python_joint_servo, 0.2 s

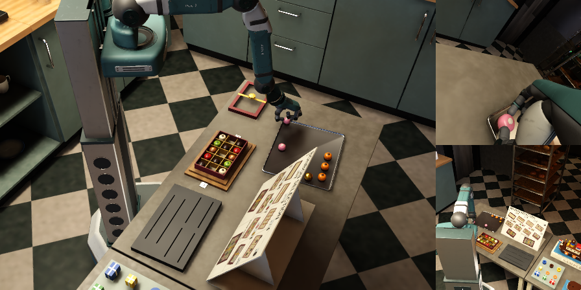R joints -2 79 92 -27 0, 609 37 21, 0 0 -100, 100 4 0, 12, tips 17 27 107, 17 64 108, 6 44 67. Torso joints 860. Base. Camera 228 -1265 1231, 6 70 -71, 100 -6 2
arm.servo_j([-0.040, 1.373, 1.601, -0.478, 0.001])
arm.gripper.move(0.012)
arm.move_thumb(0.017, 0.027, 0.107)
arm.move_index(0.017, 0.064, 0.108)
arm.move_middle(0.006, 0.044, 0.067)
torso.move(0.860)
base.move(0.000, 0.000, 0.000)

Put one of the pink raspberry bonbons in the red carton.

arm.servo_j([-0.036, 1.282, 1.690, -0.477, -0.003])
arm.gripper.move(0.009)
arm.move_thumb(0.017, 0.029, 0.105)
arm.move_index(0.018, 0.061, 0.107)
arm.move_middle(0.006, 0.045, 0.067)
